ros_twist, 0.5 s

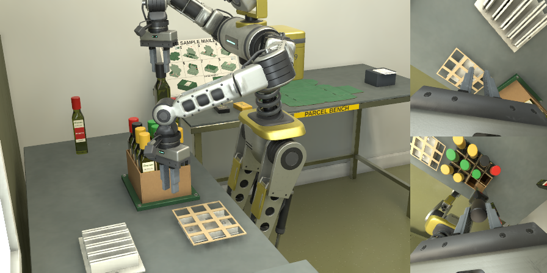R 356 1 1151, -1 0 -100, 76 -65 0, 33. L 437 391 922, 0 0 -100, 52 -85 0, 22. Base. Camera 714 1587 1522, -28 -89 -35, -95 31 -3

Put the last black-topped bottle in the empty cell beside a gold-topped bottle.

right_twist: {linear: {x: -0.010, y: 0.072, z: -0.024}, angular: {x: 0.01, y: -0.01, z: 0.01}}
right_gripper: {position: 0.022}
left_twist: {linear: {x: 0.000, y: 0.000, z: 0.000}, angular: {x: 0.00, y: 0.00, z: 0.00}}
left_gripper: {position: 0.022}
cmd_vel: {linear: {x: 0.000, y: 0.000}, angular: {z: 0.000}}
